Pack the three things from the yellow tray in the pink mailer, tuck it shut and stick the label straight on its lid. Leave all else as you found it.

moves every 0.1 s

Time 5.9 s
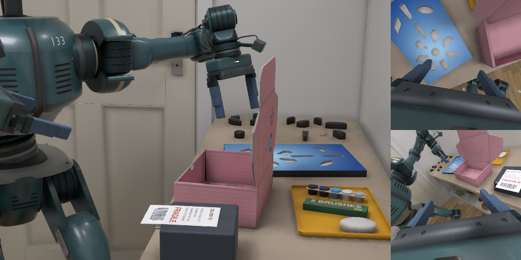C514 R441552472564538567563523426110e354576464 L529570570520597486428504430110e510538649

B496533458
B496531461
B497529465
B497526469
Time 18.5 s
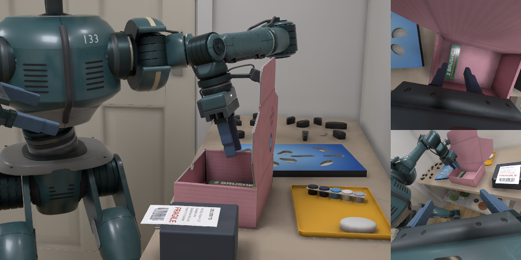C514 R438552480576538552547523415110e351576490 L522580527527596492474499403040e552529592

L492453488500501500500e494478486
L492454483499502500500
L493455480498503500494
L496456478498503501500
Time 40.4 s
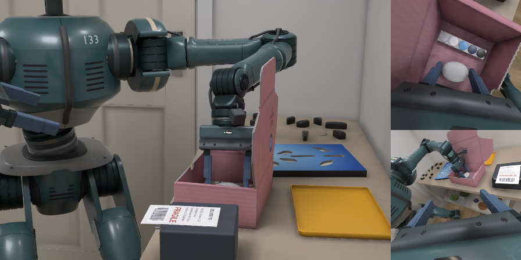C514 R438552480576538552547523415110e351576490 L517599511497595468400500509063e552536594

L500509500
L500506500500500500510
L500503500500500500509
hold
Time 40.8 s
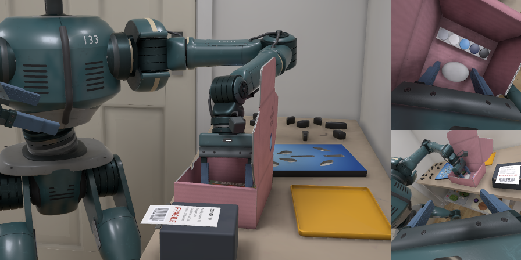C514 R438552480576538552547523415110e351576490 L517602511498595468400500508072e552537594

L500500500
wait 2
R500501498499500502460 L500494500
R500502496497500504460 L500486500
R501503493494499507460 L500475500e500491503
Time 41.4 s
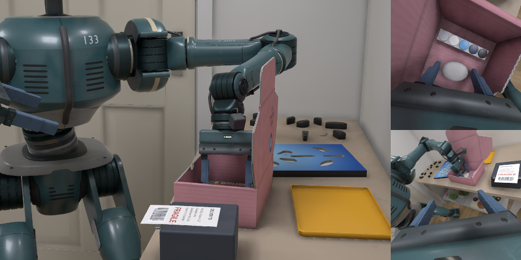C514 R438552480575541552546523414100e351575489 L517600511497595468400500508072e552536594

R501505490492498509460 L499467501e499487502
R502507487491498512460 L497460500500501500500
R502508485490499514460 L495456499501503500500
R501506485488499514460 L493459496502507499500
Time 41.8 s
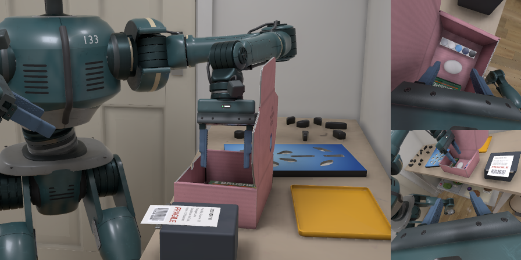C514 R439555474565560547545519413059e356567485 L516582511497595468400500510072e552531595

R501507485488498514460e508474490 L489465493503510498496
R501506485490498513500e506472491 L485472490503513498500
R501505487491499511500e503474493 L483476488504516498496
R500503491493499508500e500481496 L483478487504517497496
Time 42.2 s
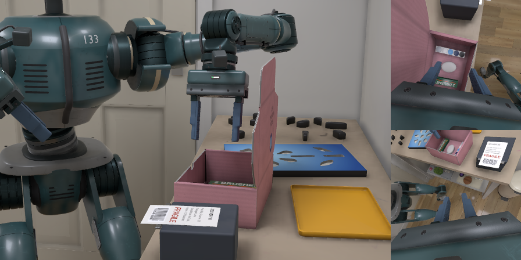C514 R439558468550578537544514411023e359555481 L510569506494596473404502529067e550524586

R500502494496500505500e500489498 L483480487504517497500
R500501497e500494499 L484482489504516497496
R500500500499500501500 L487485491503513498500
L491489493502509499496
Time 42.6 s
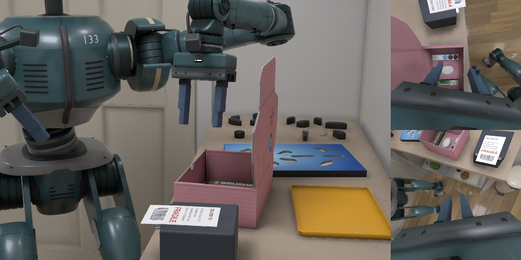C514 R439558466546582534544512411019e359552480 L503561501492598481414503551060e546519575

R500500500500500500500 L494493495501506499500
L497497498500503500496
hold
L501500500500500500496
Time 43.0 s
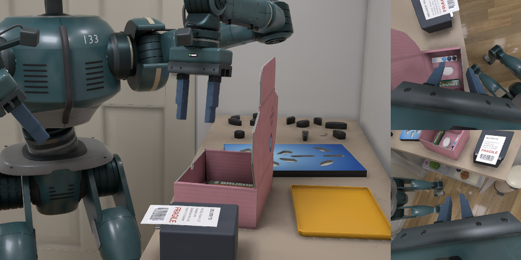C514 R439558466546582534544512411019e359552480 L502559500492598482417503555052e545518573

hold
L500500500500500500496
hold
L500500500500500500496
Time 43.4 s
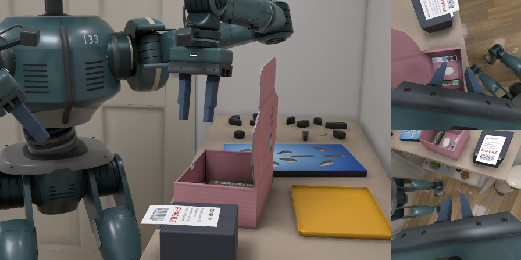C514 R439558466546582534544512411019e359552480 L502559500492598482417503556044e545518573

hold
L500501500500500500496
B500498506
L500500500500499500496 B501494515
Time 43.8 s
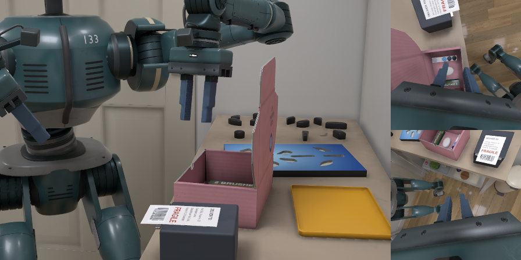C514 R440558466546582534545512411019e359552480 L502559501492598482417503555036e545518573

B501490526
L500500500500500500496 B502486536
L500500500 B502483546
L500500500500500500496 B503480555
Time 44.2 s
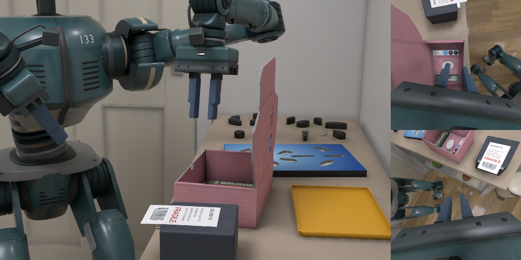C514 R447558466542582539554512416019e366552471 L506559507494598481411503546028e541518584

B504477562
L500500500500500500496 B504474568
B504473573
B505472576
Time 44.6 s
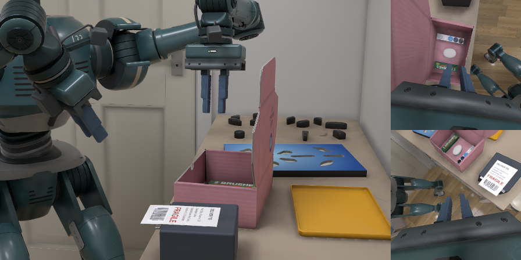C514 R462558469533582547569512429019e382552457 L512559521498598480404503526020e530518603

B505471578
B505471578
B505471577
B505472574
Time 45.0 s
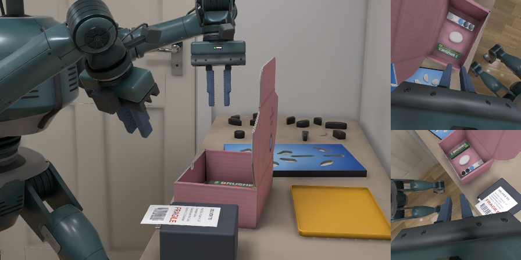C514 R479558476521582553584512448019e404552445 L515559538503598480400503503020e513518622

B504474570
B504477564
R500500501 B503479557
B502482549
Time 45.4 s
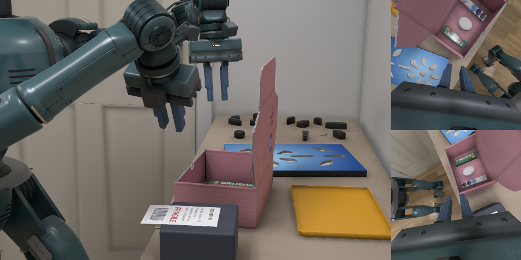C514 R490558483511582556592512463019e423552439 L514559551506598481401503485020e496518634

B502485540
B502489530
B501493520
hold
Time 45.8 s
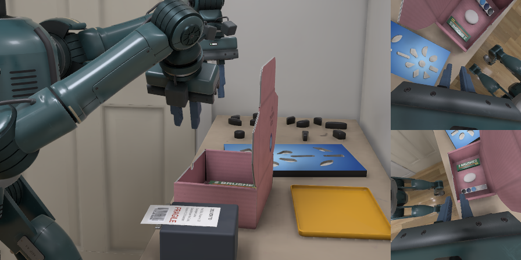C514 R497558489505582557596512475019e434552438 L513559559508598482404503473020e486518639

hold
hold
hold
hold
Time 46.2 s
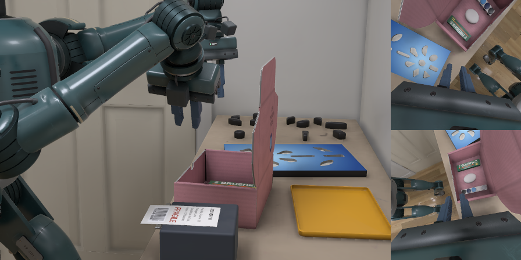C514 R497558490505582557596512475019e434552438 L513559559508598482404503473020e486518639

R500502500 L500502500
R500508500e500507500 L500508500e500508500
R500515500e500516500 L500515500e500516500
R500519500e501520500 L500519500e500520500
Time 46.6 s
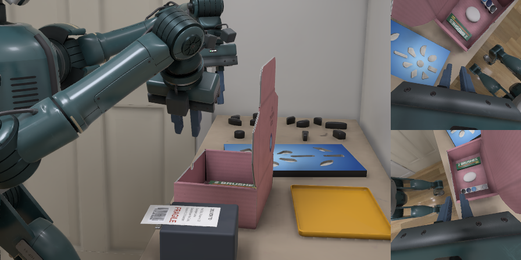C514 R497563490505582557596512475019e433555438 L513564559508598482404503473020e486522639

R500517500e501518500 L500517500e500518500
R500512500e500512500 L500512500e500512500
hold
hold
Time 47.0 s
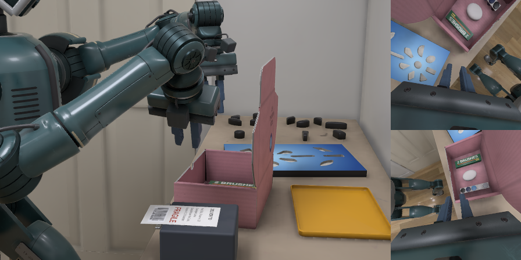C514 R497567490505582557596512475019e434561438 L513568559508598482404503473020e486527639

hold
hold
R500500500
R500498499499500500500 L502498500500501500500
R499493497497500500500 L505494498501503500500
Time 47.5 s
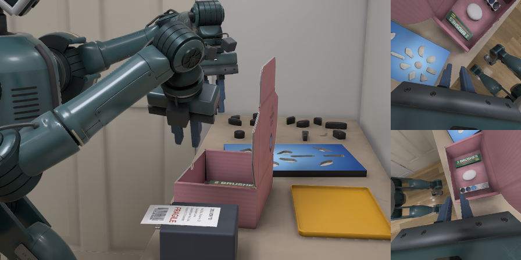C514 R497566489505582556596512475019e434560438 L513567559508598482403503474020e486527639

R500487493494500500500e502480498 L510489495502506501500
R504480488490499499500e503465498 L518483492503509501500
R511477484486499499500e506455503 L525478489503512501500e503495486
R520477482483499500500e512451513 L531474486504515501500e509488463
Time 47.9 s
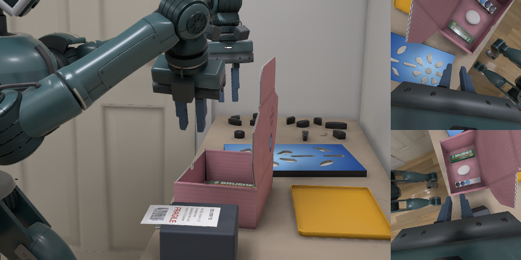C514 R500558484505591542596507474019e435547438 L522559556504599485401502490020e489524631

R529480481482499501500e518450524 L536474483506517501500e509486452
R538485481482499501500e524451537 L539478480505517501500
R540489483482499501500e525461546 L537483482504515501500
R535493487485500501500 L531490486504513500500
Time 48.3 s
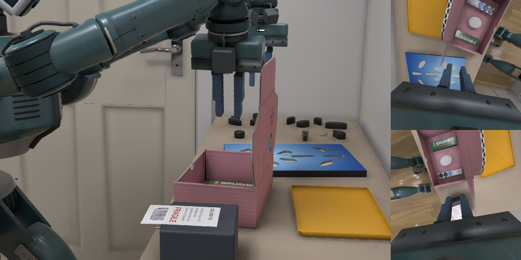C514 R516551476502598517597502475019e445527453 L538550548499600492401500514020e492519609

R529495490488500501500 L525494487503511499500
R524497493491500501500 L519497490502508499500
R516499496494499501500 L514498493501505500500
R507500498496499500500e512496545 L509500496
